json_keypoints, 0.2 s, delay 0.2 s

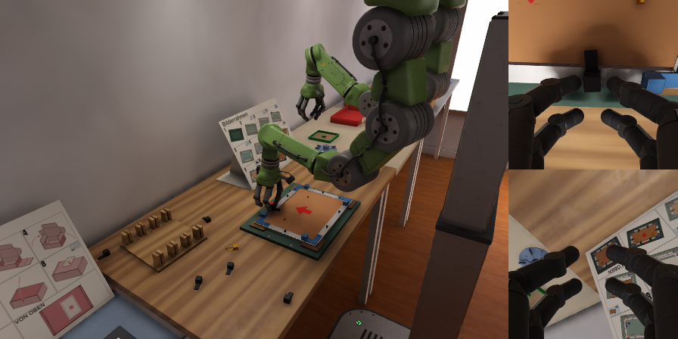R 517 -333 235, 12 -11 -99, 58 81 -1, 24, tips 18 -20 147, 18 20 147, -18 20 146, -18 -20 146. L 452 91 45, 8 -1 -100, -2 100 -1, 23, tips 18 20 147, 18 -19 147, -18 -17 146, -18 16 146. Base. Camera -106 913 668, 54 -72 -44, -81 -58 -3
{"right": {"points": [502.6, -320.7, 353.4, 504.6, -351.4, 235.3, 530.4, -315.5, 234.7], "thumb": [18.2, -20.3, 146.7], "index": [18.4, 20.0, 146.9], "middle": [-18.4, 19.7, 146.5], "ring": [-18.4, -19.7, 146.4]}, "left": {"points": [442.1, 91.9, 164.9, 451.6, 112.7, 45.1, 452.4, 69.3, 45.5], "thumb": [18.4, 19.9, 147.0], "index": [18.4, -19.5, 147.0], "middle": [-18.4, -16.9, 146.1], "ring": [-18.4, 16.1, 146.1]}, "base": [0.0, 0.0, 0.000]}

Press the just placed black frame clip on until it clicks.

{"right": {"points": [502.2, -320.6, 353.5, 504.4, -351.4, 235.4, 530.1, -315.6, 234.8], "thumb": [18.2, -20.8, 146.8], "index": [18.4, 20.6, 146.6], "middle": [-18.4, 19.4, 146.5], "ring": [-18.4, -19.2, 146.5]}, "left": {"points": [441.8, 91.8, 165.1, 451.3, 109.3, 45.3, 452.0, 72.5, 45.7], "thumb": [18.4, 16.2, 146.2], "index": [18.4, -15.7, 146.3], "middle": [-18.4, -14.8, 146.2], "ring": [-18.4, 14.8, 146.1]}, "base": [-0.2, 0.0, 0.000]}
